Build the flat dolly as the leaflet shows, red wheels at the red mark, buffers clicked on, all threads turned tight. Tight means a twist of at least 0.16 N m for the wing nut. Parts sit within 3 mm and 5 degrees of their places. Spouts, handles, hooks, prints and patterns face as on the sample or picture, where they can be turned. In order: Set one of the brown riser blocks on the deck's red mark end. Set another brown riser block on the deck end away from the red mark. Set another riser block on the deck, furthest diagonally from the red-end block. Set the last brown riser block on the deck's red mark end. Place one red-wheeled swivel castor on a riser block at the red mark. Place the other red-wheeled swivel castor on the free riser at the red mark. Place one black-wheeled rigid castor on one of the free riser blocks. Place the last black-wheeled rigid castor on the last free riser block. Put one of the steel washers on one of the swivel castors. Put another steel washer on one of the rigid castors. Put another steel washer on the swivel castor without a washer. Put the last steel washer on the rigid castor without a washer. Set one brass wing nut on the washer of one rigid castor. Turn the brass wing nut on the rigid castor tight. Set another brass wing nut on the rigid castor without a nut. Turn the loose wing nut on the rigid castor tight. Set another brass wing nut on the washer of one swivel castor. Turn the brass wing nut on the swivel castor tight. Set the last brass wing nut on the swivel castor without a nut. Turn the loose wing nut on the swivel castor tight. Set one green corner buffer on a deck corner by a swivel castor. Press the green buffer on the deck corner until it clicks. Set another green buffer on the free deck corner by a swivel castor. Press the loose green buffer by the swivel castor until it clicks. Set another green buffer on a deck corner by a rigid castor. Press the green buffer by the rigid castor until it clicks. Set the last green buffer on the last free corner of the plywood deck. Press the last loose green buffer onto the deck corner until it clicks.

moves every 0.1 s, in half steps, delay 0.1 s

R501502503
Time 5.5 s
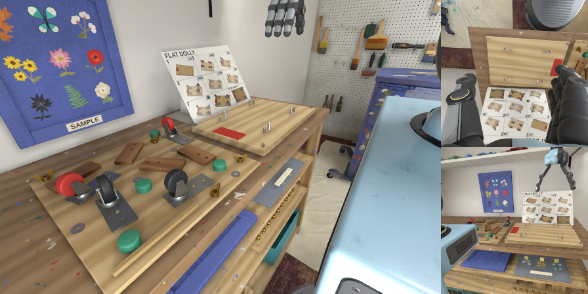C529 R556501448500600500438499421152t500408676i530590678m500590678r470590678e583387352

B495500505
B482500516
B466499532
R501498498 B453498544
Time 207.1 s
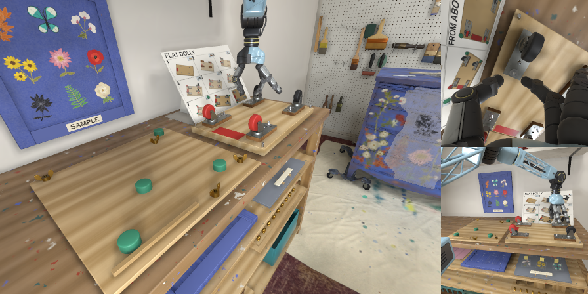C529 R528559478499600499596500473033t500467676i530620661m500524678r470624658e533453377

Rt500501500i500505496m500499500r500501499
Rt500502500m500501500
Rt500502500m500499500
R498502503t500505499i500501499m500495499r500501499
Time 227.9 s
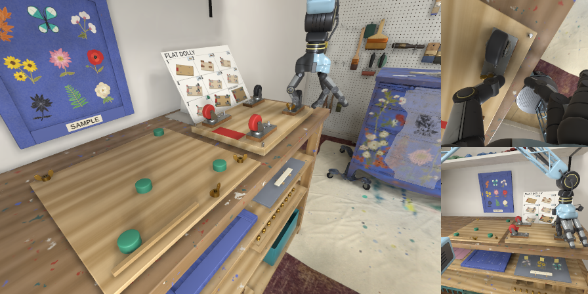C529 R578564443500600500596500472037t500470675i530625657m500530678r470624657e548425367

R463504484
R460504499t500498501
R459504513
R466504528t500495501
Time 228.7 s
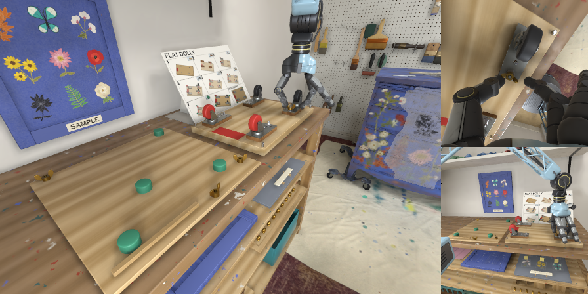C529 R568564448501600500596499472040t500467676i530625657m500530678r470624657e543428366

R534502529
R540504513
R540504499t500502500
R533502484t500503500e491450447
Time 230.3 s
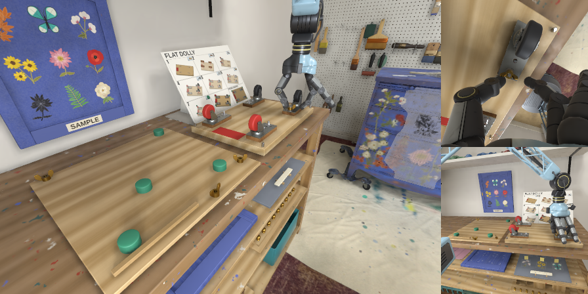C529 R568565446501600500596499472038t500469676i530625657m500530678r470624657e542428366

R508504520500482500500t500497500
R503502510500478500500t500498500
R502502504t500499500
Rt500501500
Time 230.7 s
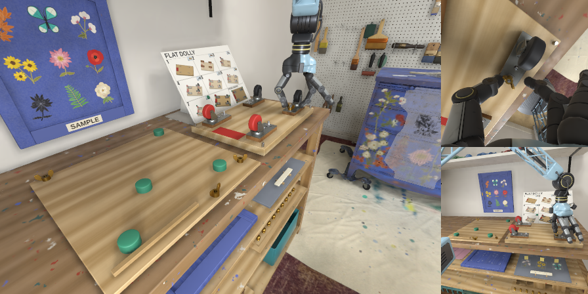C529 R568565449501600500599499483042t500465676i530625657m500530678r470624657e545429368

hold
R499502504t500502500
R498502503t500501500m500497501
R495504504500502500500m500494501
R495504504500504500500m500491500
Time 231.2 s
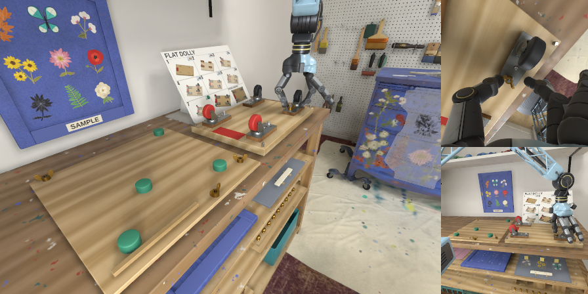C529 R568565449500600500599499483040t500466676i530625657m500529678r470624657e545429368

R493504503500506500500t500502499m500498499
R493504503500506500500t500509498i500497502m500491497r500498502
R493504503500504500500t500502500i500501500m500498500r500501500
R493504503500504500500t500503501m500497501
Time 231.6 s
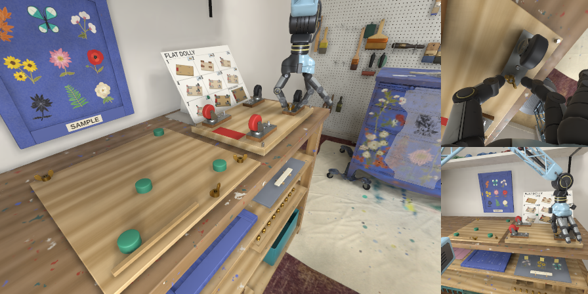C529 R567565449500600500598500479029t500470675i530623658m500522677r470624658e544429368

R492504501500506500500t500504501m500498501
R492504501
R493504503500504500500t500505500m500498500
R495502504500514500500t500505500
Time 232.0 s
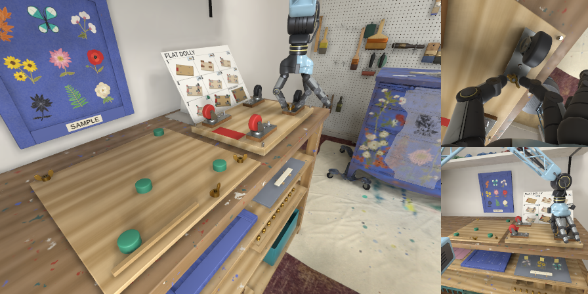C529 R566565449500600500597500476022t500473676i530625657m500519678r470624658e543430367

R498502503500532500500t500503500m500499500
R499502504500544500500t500509497i500496504m500485495r500498501
R499504504500548500500t500501500i500500501m500499500r500501499
R499504504500546500500t500502499m500498499r500501499
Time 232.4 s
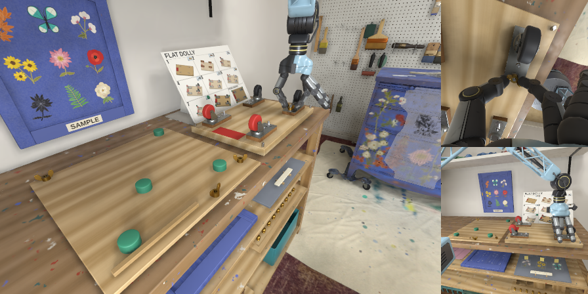C529 R566565449500600500589500454013t500479675i530624658m500515677r470622660e540431367

R498502503500542500500t500504499i500498502m500495498r500501499
R499504504500536500500t500506498i500493506m500490496r500495504
R499504504500532500500i500490508m500491497r500492506
R499504504500528500500i500490508r500492506
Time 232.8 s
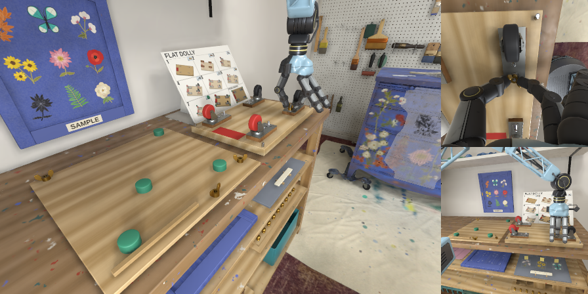C529 R565565449500600500572500430012t500480675i530620661m500515677r470617664e537434366

R498502503500526500500t500502500i500492506m500496499r500495503
R499502504500524500500i500494504
R499504504500524500500t500503499i500498502m500495498e463476448
R499504504500524500500t500503499i500499501r500505497
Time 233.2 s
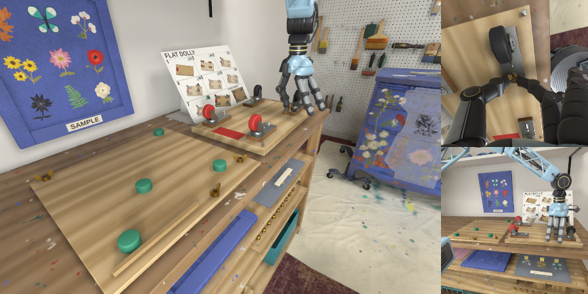C529 R565565449500600500558500418013t500479675i530610669m500516677r470605672e534435366

R498504503500526500500t500502499i500499501m500497499r500507495
R499504504500522500500t500501500i500501499r500509494
R499504504500516500500i500504497r500508494
R498504503500510500500t500502499m500496499
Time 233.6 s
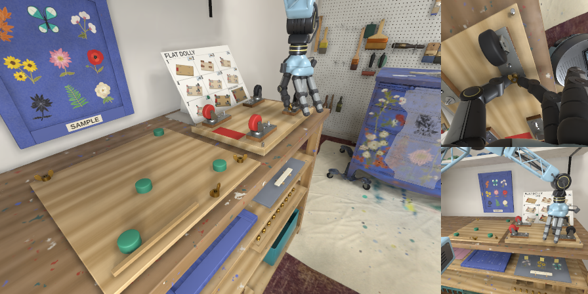C529 R565565449500600500544500410014t500479675i530609670m500517677r470610669e532438365

R498504503500508500500m500495499r500504497
R503504502500498500500
hold
Rr500503498
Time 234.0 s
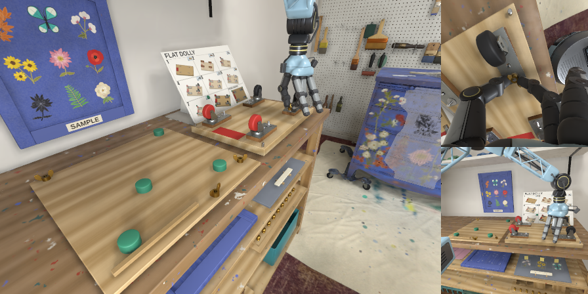C529 R566565448500600500543500410014t500479675i530611668m500516677r470611668e531438365

hold
hold
R500504503500486500500i500502499m500498499r500501499
R499502504500474500500t500501500i500501500m500499500r500499501
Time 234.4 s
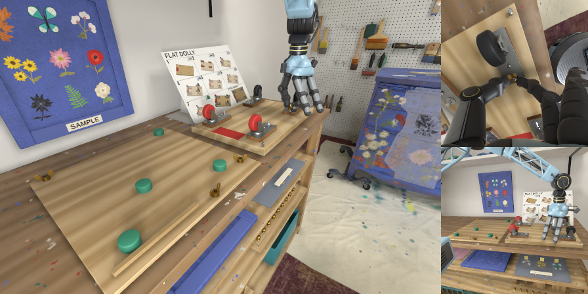C529 R566565448500600500544500410014t500478675i530611668m500515677r470614666e532437365

R499496504500478500500t500499500m500501500
R499488504
R499480504t500498500m500502500
R500476503t500498500m500502500
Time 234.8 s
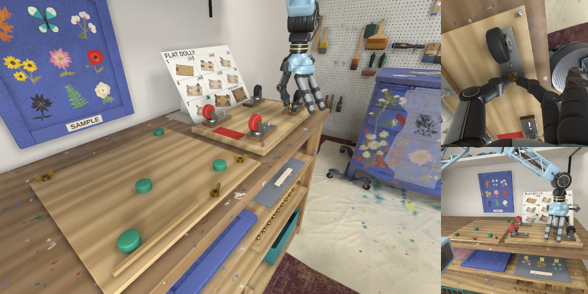C529 R566563448500600500555500417015t500478675i530611668m500516677r470612667e534435365

R497480500t500496500i500507495m500506500r500506496
R491486491t500497500m500506500r500509493
R480480473498498499500m500505501r500507494
R467466453498494499500i500505496m500503501r500505495
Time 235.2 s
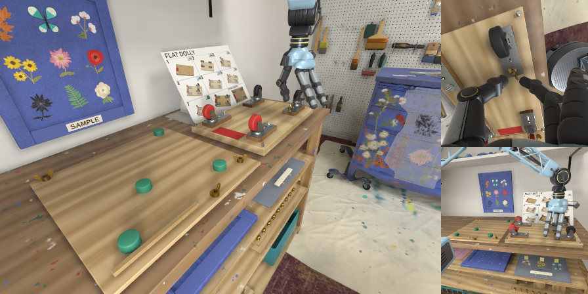C529 R565559447500600500555500417023t500475675i530615665m500521677r470618663e534432363

R451452427500492500500i500505496r500505496
R440448407500490500500i500505496r500505496
R430456395498488499500i500505496
R426470390498488499500i500505495r500505496e477416330
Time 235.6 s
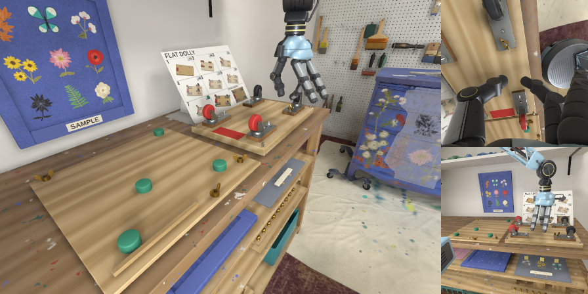C529 R554549430499600501560501420025t500474675i530620662m500523678r470620661e531421347

R424486386497488500500i500505496e482428334
R424496386497488500500r500503497e491436338
R424502386498486499500
R425504387498486499500i500504496
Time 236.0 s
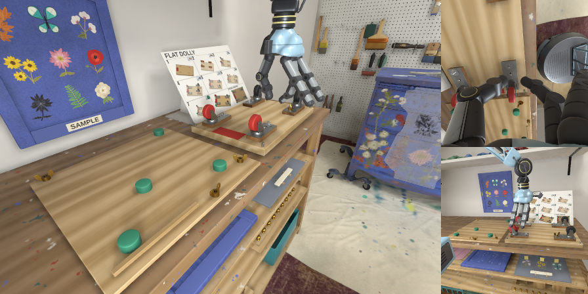C529 R538545406499600501567501426025t500474675i530622660m500523678r470622659e528410325

R426504390498488499500r500504497
R429504392497488500500
R426506392497488500500i500504496r500502498
R426508390498488499500i500503497
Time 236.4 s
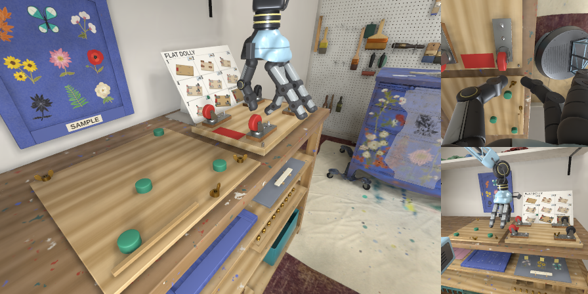C529 R523545382500600500574501432025t500474675i530621660m500523678r470624657e529403304

R424516388498488499500
R424526386497488500500
R424544388497488500500
R426558390497488500500i500503497
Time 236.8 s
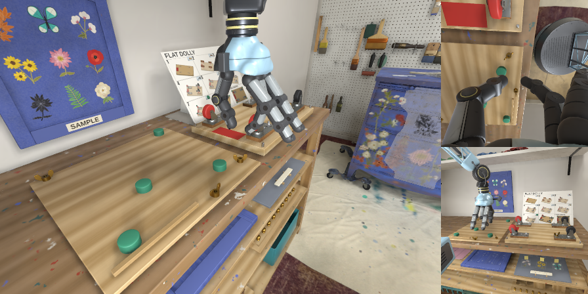C529 R508548358500600500579500439025t500474675i530621661m500523678r470625657e531399287

R433568400500488500500
R445570415499490502500
R461564441499492502500i500503497
R475550466
